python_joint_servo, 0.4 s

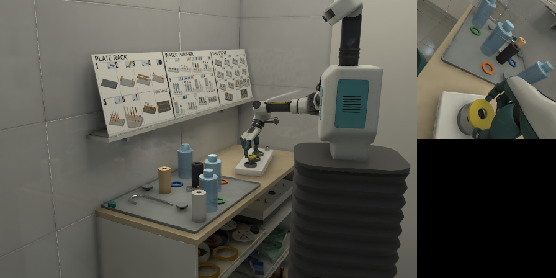R joints 1 68 73 105 -74 -79, 352 -558 100, 0 0 -100, 57 82 0, 34, tips 15 14 125, 15 81 125, 6 45 64, -10 43 57, -22 42 51. Torso joints 425. Base. Camera 181 1402 654, 19 -95 -24, -98 -20 0
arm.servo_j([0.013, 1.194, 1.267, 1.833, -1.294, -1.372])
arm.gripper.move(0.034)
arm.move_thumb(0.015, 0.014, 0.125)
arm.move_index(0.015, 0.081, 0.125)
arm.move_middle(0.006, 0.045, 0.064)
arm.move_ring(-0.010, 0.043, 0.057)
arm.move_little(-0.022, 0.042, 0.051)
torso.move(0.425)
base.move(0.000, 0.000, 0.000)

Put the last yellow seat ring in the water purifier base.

arm.servo_j([0.068, 1.120, 1.206, 1.754, -1.328, -1.403])
arm.gripper.move(0.018)
arm.move_thumb(0.017, 0.023, 0.124)
arm.move_index(0.016, 0.073, 0.125)
arm.move_ring(-0.010, 0.042, 0.057)
